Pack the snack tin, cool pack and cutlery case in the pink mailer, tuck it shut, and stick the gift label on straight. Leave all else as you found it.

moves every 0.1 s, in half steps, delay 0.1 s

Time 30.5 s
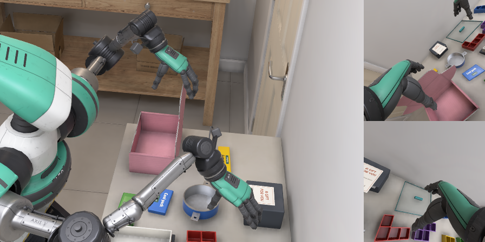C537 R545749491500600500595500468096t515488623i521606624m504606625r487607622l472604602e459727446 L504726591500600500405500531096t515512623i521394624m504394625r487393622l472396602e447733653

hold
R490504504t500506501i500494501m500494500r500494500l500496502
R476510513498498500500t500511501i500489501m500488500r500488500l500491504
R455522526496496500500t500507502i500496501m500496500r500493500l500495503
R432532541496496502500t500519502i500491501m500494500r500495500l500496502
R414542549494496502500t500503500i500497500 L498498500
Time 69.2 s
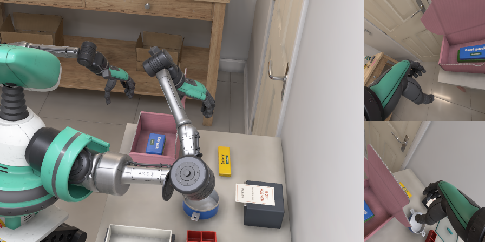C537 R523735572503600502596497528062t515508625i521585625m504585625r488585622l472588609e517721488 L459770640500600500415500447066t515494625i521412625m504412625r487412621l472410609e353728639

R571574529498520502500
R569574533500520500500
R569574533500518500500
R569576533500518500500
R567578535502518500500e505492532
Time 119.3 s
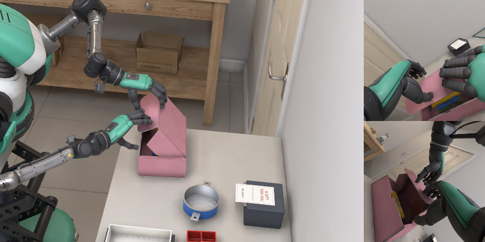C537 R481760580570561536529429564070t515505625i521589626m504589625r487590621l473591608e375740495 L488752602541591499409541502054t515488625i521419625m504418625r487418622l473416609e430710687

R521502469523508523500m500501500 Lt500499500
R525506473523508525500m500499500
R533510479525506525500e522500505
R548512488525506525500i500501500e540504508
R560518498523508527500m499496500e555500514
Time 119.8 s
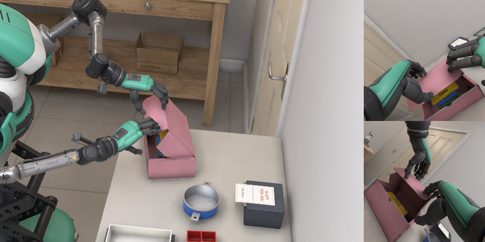C537 R487761574560566545547425547071t515505625i521589626m505592625r487590621l473591608e379736497 L488752602540591500409540501054t515488625i521419625m504418625r487418622l473416609e430711687

R572520505523508527500e567494521
R578524509525508525500m499496500e573488529
R580524511525508525500m499496500e578486537
R568526511521506521500e563490534
R547530512515504515500e545506522
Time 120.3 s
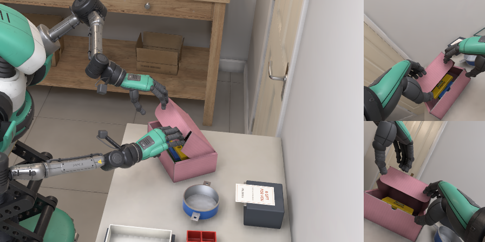C537 R506766576547568556566430528069t515505625i521590626m504588625r487590621l473591608e397733505 L488752602541591500409541501054t515488625i521419625m504418625r487418622l473416609e430710687

R524528509508502508500e526518509
R508520508502502504500m500500501
R502510504m501501501
Rm501502500 L498502502
hold
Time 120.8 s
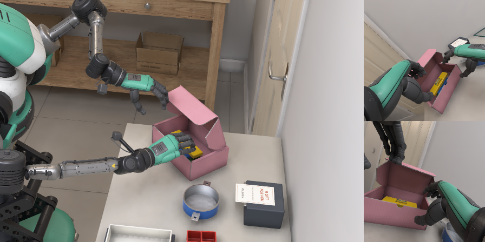C537 R510772577544568559571433523069t515505625i521590626m504588626r487590621l473591608e401736506 L488752602540591500409541501054t515488625i521419625m504418625r487418622l473416609e430710687

hold
Rm500501500
hold
hold
R498498502
hold
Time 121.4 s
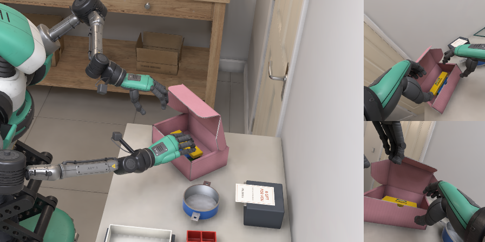C537 R510771577544568559571433523070t515505625i521590626m504589625r487590621l473591608e400736506 L488752602540591500409540501054t515488625i521419625m504418625r487418622l473416609e430710687

hold
hold
R500500504496498502500t500504500i500497500m500495500r500495500l500494501 L488496506500504496500t500505500i500494500m500495500r500495500l500495500
R500500510488498506500t500510500i500491500m500489500r500489500l500488501 L477490515500508492500t500508500i500491500m500492500r500492500
R499498518478496511500t500511500i500490500m500488500r500488500l500488500 L469480537499514484500i500493500
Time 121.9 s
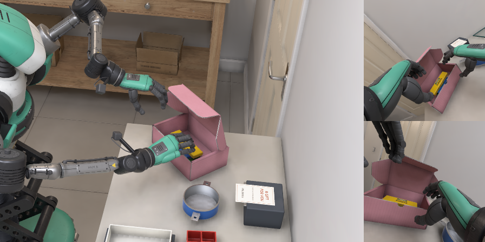C537 R510772578543570557572435526062t515509625i521586626m504584626r487584622l473584610e401733508 L486751603543590498410543504063t515492625i521414625m504414626r487413622l473412609e429710690

R497500520472496513500t500510500i500490500m500488500r500488500l500490500 L470474557499518478500r500497500l500497499
R499498518470496513500t500510500i500489500m500495500r500495500l500497500e512424554 L485474571499520478500
R499500518472496513500t500502500i500494500m500495500r500495500l500497500e510448544 L501478572499518480500e464520596
R501502516474496513500t500503500i500495500e511464538 L511482570499518482500e462528594
R501500516474498513500t500503499i500496499e511468536 L513482570501518480500e460538594
